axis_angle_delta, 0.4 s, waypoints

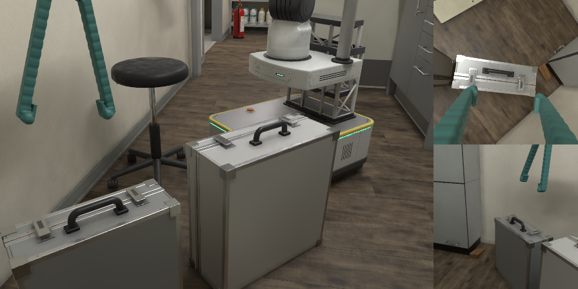R 1076 332 648, 16 11 -98, 99 2 16, 148. Camera 1255 1182 961, -51 -74 -44, -82 57 1

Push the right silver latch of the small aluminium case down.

position: -0.1 0.0 0.1; rotation: -0.15 0.99 -0.01 0.7; gripper: 19.0
